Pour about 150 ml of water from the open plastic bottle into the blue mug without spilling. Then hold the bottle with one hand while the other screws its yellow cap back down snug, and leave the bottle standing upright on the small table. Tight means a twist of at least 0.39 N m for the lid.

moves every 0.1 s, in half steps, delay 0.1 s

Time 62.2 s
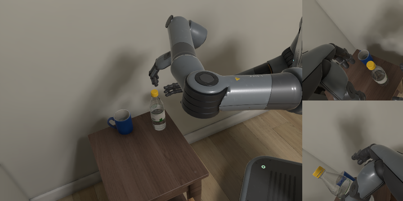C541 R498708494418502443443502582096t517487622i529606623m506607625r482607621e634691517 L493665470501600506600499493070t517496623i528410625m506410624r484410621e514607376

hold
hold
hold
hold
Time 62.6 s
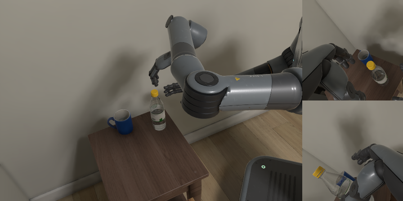C541 R498708494418502443444502582096t517487622i529606623m506607625r482607621e634691517 L493665470501600506600499493070t517496623i528410625m506410624r484410621e514607376

hold
hold
hold
hold
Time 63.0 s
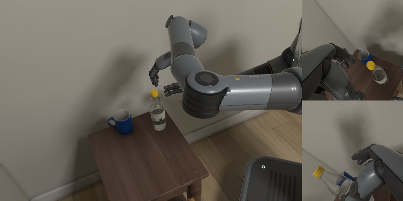C541 R498708494418502443444502582096t517487622i529606623m506607625r482607621e634691517 L493665470501600506600499493070t517496623i528410625m506410624r484410621e514607376

hold
hold
hold
hold
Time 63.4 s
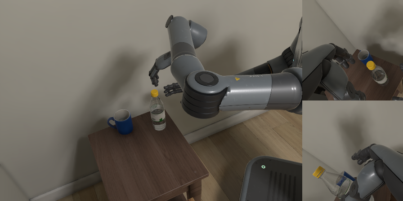C541 R498708494418502443444502582096t517487622i529606623m506607625r482607621e634691517 L493665470501600506600499493070t517496623i528410625m506410624r484410621e514607376

hold
hold
hold
hold
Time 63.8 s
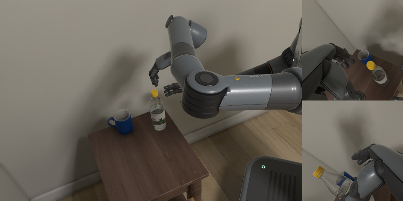C541 R498708494418502443444502582096t517487622i529606623m506607625r482607621e634691517 L493665470501600506600499493070t517496623i527410625m506410624r484410621e514607376

hold
hold
hold
hold
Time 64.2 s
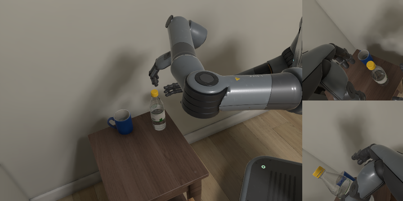C541 R498708494418502443444502582096t517487622i529606623m506607625r482607621e634691517 L493665470501600506600499493070t517496623i527410625m506410624r484410621e514607376

done
